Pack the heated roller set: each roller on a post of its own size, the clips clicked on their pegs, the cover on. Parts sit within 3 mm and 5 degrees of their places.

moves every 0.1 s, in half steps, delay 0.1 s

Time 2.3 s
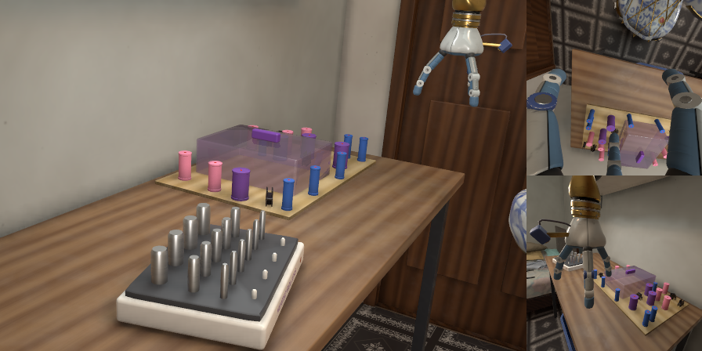C519 R613558583500600500426500433142t500418647i571541647m429541647e653465519

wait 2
R500502500e497492504
Re495484507
Re493476508
Re492472511
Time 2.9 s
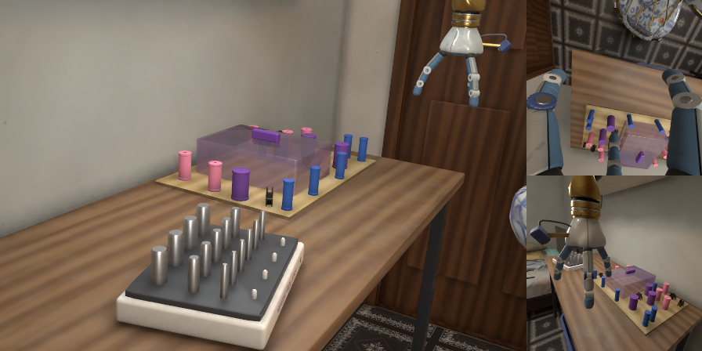C519 R613558583500600500426500432142t500418647i571541647m429541647e653463519

R500500500e491468512
Re490466515
Re490466515
Re491470512
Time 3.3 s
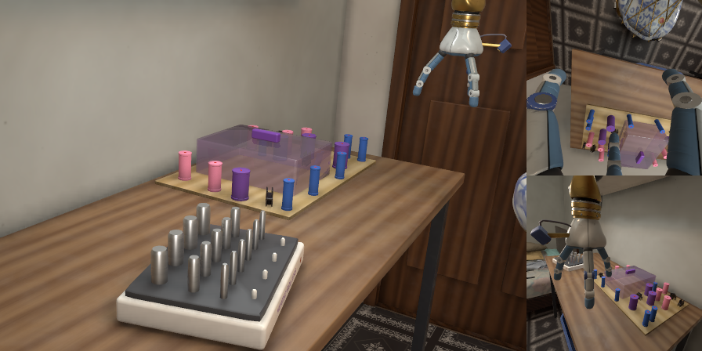C519 R613558583500600499426500432142t500418647i571541647m429541647e651457522

R500498500e492476511
Re495482507
hold
hold
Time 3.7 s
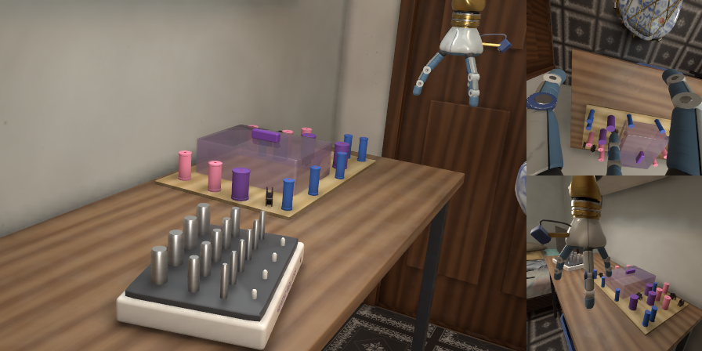C519 R613558583500600499426500432142t500418647i571541647m429541647e650452524

hold
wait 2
B503501505
B511504517
B522507533
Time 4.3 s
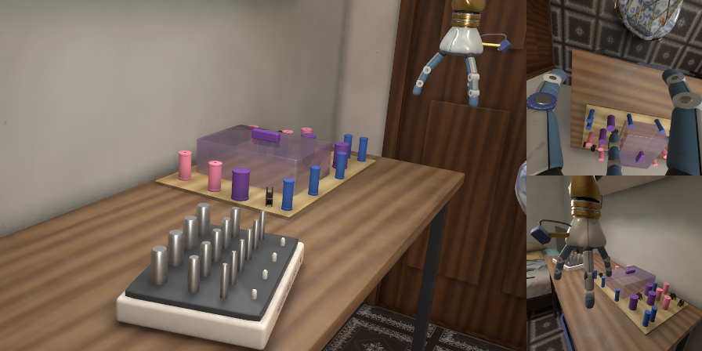C519 R613558583500600500427500432142t500418647i571541647m429541647e649451524

B530511546
B535513555
B538514560
B538514560
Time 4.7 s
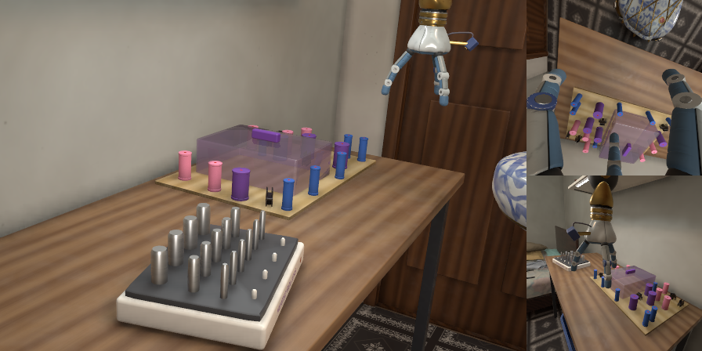C519 R591558580500600500435500424142t500418647i571541647m429541647e634451526

B535513554
B529511544
B520507531
B510503515
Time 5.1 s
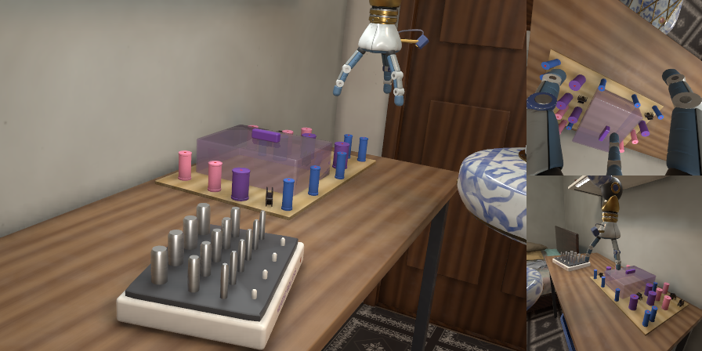C519 R563558571500600500448500415142t500418647i571541647m429541647e614451525

hold
hold
hold
R498498517t500502500i498499500m502499500
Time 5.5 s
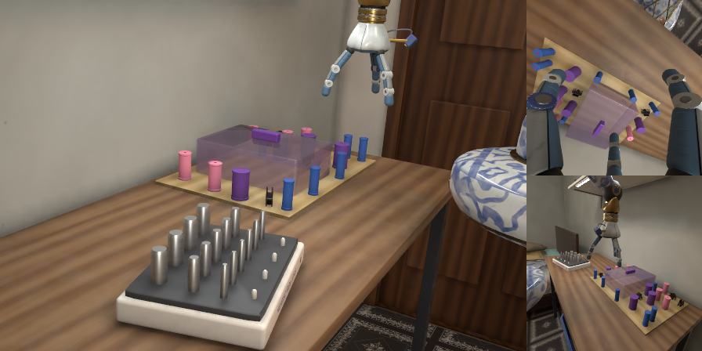C519 R559558570500600500450500413142t500418647i571541647m429541647e611451524

R499496535498502501500t500508500i493496500m507496500
R499504551492512502500t500512500i490494500m510494500
R498514558484522504500t500511500i490495500m509495500
R500528564480526505500t500508500i491495500m509495500
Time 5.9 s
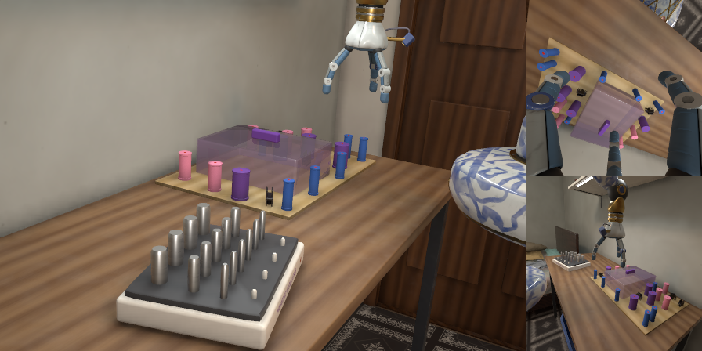C519 R559558576500600497447497415132t500426647i564537647m436537647e609453528

R501536566477528504500t500506500i491495500m509495500
R499540567477528504500t500505500i491494500m509495500
R498544565479528503500t500505500i491494500m509495500
R499546563478528501500t500507500i491494500m509495500
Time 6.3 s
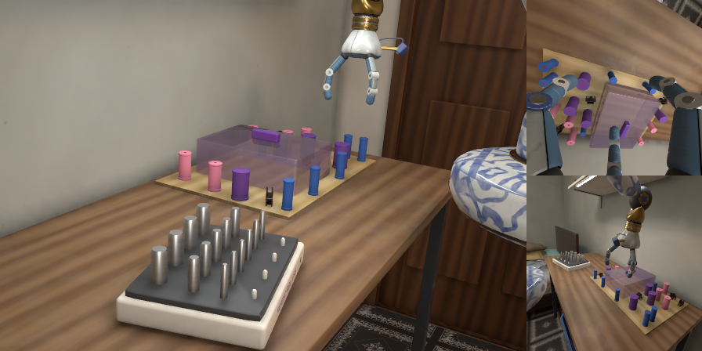C519 R558563587496599484434485427112t500434647i555532647m445532647e603462543

R499548560477528499500t500507500i490495500m509495500
R498548554477526499500t500508500i490495500m510494500
R499546547478524498500t500508500i491495500m510494500
R499536535483520498500t500508500i496497500m504498500
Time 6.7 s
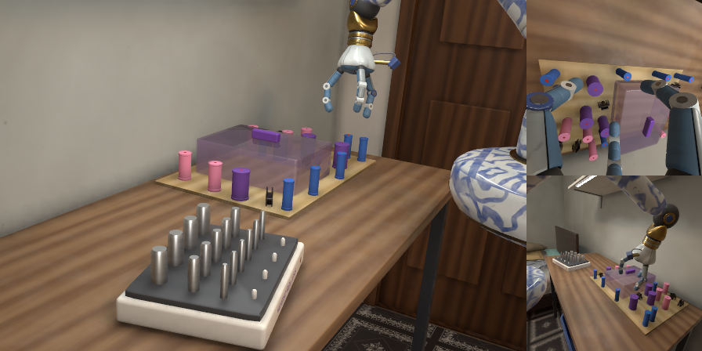C519 R558574601491594466419473447088t500443647i542525647m457525647e600477559

R501524522487516498500t500508500i497498500m504498500
R500512509493510499500t500509500
Rt500503500i493496499m507496499
Rt500513497i480489494m520488494
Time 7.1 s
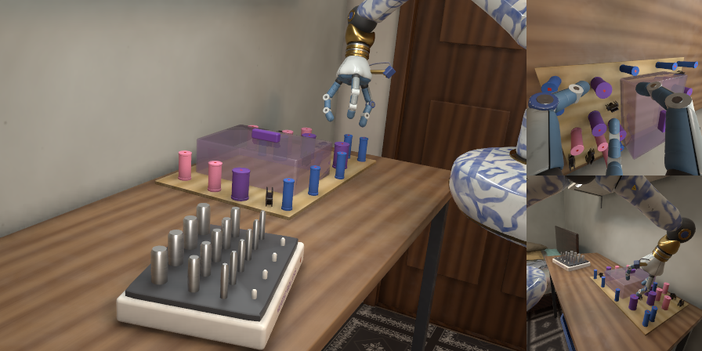C519 R558580606488590458413470460073t500453647i538522647m463522647e599487567

Rt500503500i500500499m500500499
Ri505503501m495503501
Rt500497501
hold
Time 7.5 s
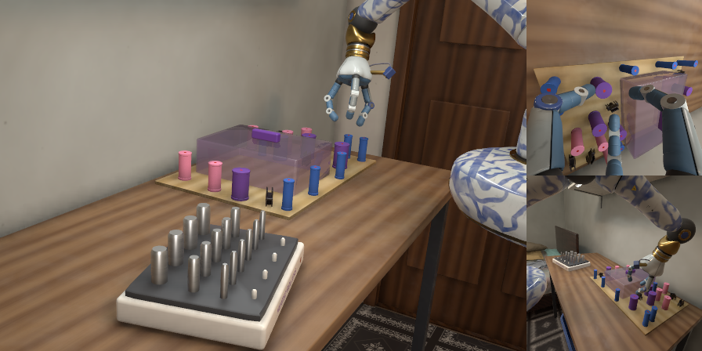C519 R558580606487590458413469461053t500461646i528516645m472516645e599487567

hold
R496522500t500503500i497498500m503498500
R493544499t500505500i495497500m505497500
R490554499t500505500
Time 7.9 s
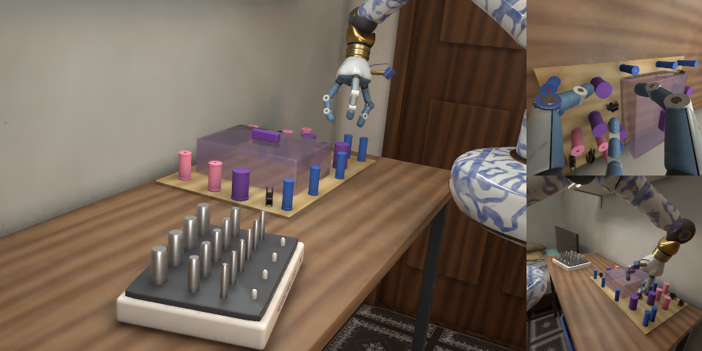C519 R558581606487590458413469461066t500459647i536521647m464521647e599488567

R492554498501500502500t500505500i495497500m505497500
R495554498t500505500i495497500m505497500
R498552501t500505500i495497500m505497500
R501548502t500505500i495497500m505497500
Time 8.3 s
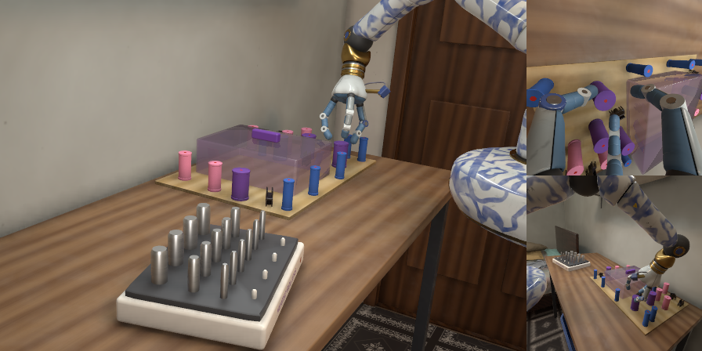C519 R556593605487590458414469460053t500465647i530517647m470517647e597494570

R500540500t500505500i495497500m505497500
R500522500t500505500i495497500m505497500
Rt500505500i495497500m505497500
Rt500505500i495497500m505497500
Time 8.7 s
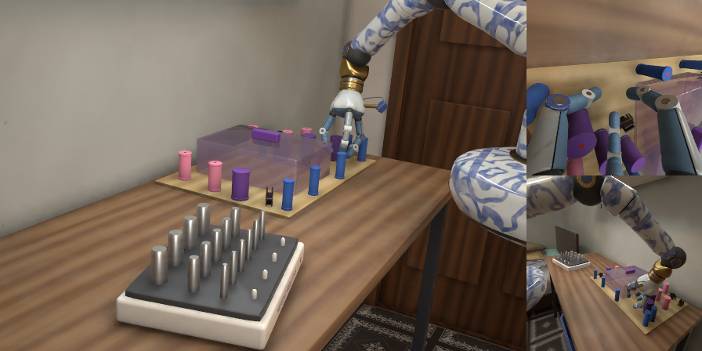C519 R556601606487590458414469460040t500471647i524514647m476514647e596499572

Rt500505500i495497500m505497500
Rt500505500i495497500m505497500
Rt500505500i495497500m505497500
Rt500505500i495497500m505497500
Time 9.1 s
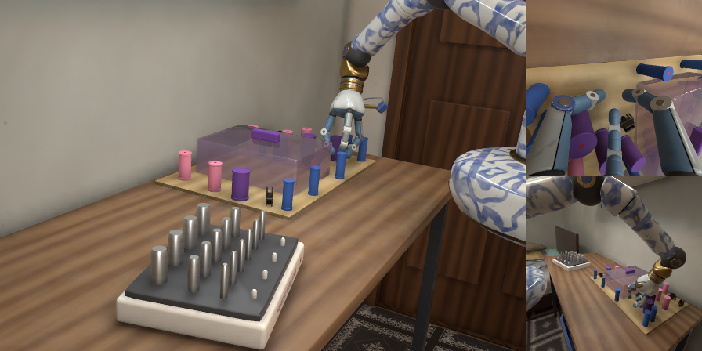C519 R556601606487590458414469460027t500477647i519511647m482511647e596499572

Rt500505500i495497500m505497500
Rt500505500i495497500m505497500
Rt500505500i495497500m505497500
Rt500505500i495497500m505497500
